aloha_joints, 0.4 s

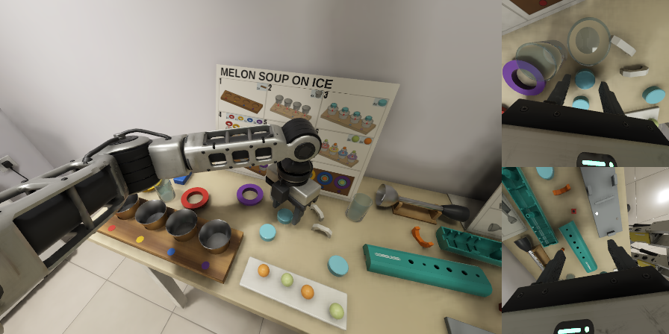R joints 101 92 -87 129 -82 101 -36, 293 -362 162, 0 0 -100, -96 27 0, 79. L joints 71 10 -81 87 71 -95 35, 425 -20 32, 0 -1 -100, -65 -76 0, 53. Torso joints 380. Base. Head 10 42. Camera 122 15 440, 73 13 -67, 17 -98 0
[1.247, 0.174, -1.406, 1.524, 1.248, -1.652, 0.602, 0.49, 1.756, 1.608, -1.527, 2.260, -1.430, 1.754, -0.633, 0.72, 0.380, 0.000, 0.000, 0.000, 0.176, 0.733]

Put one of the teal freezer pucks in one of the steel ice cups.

[1.231, 0.177, -1.416, 1.519, 1.230, -1.634, 0.596, 0.49, 1.756, 1.608, -1.527, 2.260, -1.430, 1.754, -0.633, 0.72, 0.380, 0.000, 0.000, 0.000, 0.176, 0.733]
